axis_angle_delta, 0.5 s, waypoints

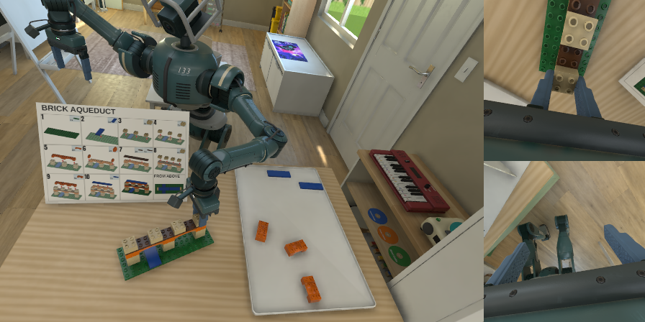R 359 -212 1074, 0 0 -100, 0 -100 0, 110. L 520 392 889, 0 0 -100, -55 -83 0, 30. Base. Camera 923 599 1526, -72 -22 -66, -42 89 17

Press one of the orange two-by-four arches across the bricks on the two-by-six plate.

right position: 0.1 0.1 0.1
left position: 0.0 0.0 0.7; rotation: 0.65 0.76 0.06 0.3; gripper: 4.2
